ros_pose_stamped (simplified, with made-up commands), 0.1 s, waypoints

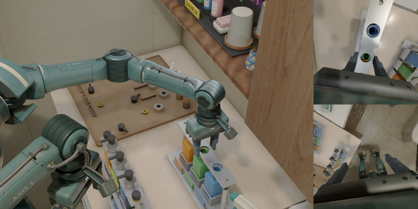R 416 -9 353, 0 0 -100, 0 -100 0, 110. L 549 405 154, -1 0 -100, -66 -75 1, 43. Base. Camera 750 -380 1063, -30 67 -67, 92 39 -2
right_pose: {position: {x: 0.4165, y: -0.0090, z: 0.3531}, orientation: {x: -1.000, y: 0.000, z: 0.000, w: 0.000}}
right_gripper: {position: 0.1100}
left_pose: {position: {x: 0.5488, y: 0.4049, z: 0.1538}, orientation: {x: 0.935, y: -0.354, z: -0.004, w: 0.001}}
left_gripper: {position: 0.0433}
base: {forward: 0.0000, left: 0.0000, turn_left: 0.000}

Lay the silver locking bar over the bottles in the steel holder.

right_pose: {position: {x: 0.4163, y: -0.0091, z: 0.3531}, orientation: {x: -1.000, y: 0.000, z: 0.000, w: 0.000}}
left_pose: {position: {x: 0.5489, y: 0.4052, z: 0.1524}, orientation: {x: 0.935, y: -0.354, z: -0.004, w: 0.001}}
left_gripper: {position: 0.0351}
base: {forward: 0.0001, left: 0.0000, turn_left: 0.000}
